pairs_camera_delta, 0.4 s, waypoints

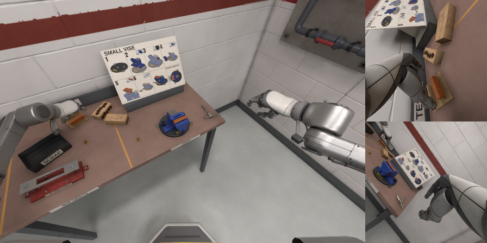R 295 -50 616, -13 13 98, -68 -73 0, 23, tips 14 23 134, 17 79 135, 7 47 80, -11 43 71. L -567 -31 799, -44 26 86, -59 64 -49, 66, tips 9 5 134, 16 -107 135, 7 -47 80, -11 -44 71. Base. Camera 661, 0 -65 -76

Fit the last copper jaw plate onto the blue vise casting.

R: position x=+0 y=+0 z=+0 rotation rx=-0.1 ry=+0.0 rz=+0.0 grip=-1 thumb thumb_x=+0 thumb_y=+0 thumb_z=+0 index index_x=+0 index_y=-1 index_z=+0 middle middle_x=+0 middle_y=+0 middle_z=+0 ring ring_x=+0 ring_y=+0 ring_z=+0 | L: position x=-10 y=+1 z=+1 rotation rx=+0.6 ry=-0.5 rz=-0.2 grip=-1 thumb thumb_x=+0 thumb_y=-1 thumb_z=+0 index index_x=+0 index_y=+1 index_z=+0 middle middle_x=+0 middle_y=+0 middle_z=+0 ring ring_x=+0 ring_y=+0 ring_z=+0 | base forward=+0 left=+0 turn_left=+0.0
